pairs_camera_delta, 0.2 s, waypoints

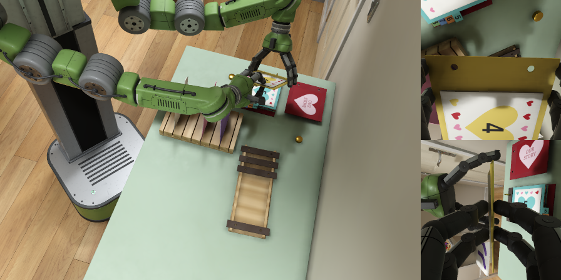R 145 -177 1244, 54 -33 77, -11 89 45, 2, tips 19 -8 146, 18 10 146, -18 10 147, -18 -9 147. L 205 -213 1342, -11 89 45, 83 33 -45, 126, tips 18 76 145, 18 -73 146, -18 -72 146, -18 76 145. Base. Camera 1219, 6 -52 -85

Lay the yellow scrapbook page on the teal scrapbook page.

R: position x=-2 y=+1 z=-2 rotation rx=+0.0 ry=+0.0 rz=+0.0 grip=+2 thumb thumb_x=+0 thumb_y=-1 thumb_z=-1 index index_x=+0 index_y=+1 index_z=-1 middle middle_x=+0 middle_y=+1 middle_z=-1 ring ring_x=+0 ring_y=-1 ring_z=-1 | L: position x=+3 y=-1 z=+3 rotation rx=+0.0 ry=-0.1 rz=-0.1 grip=-8 thumb thumb_x=+0 thumb_y=-6 thumb_z=+2 index index_x=+0 index_y=+9 index_z=+3 middle middle_x=+0 middle_y=+16 middle_z=+4 ring ring_x=+0 ring_y=-15 ring_z=+5 | base forward=+0 left=+0 turn_left=+0.0
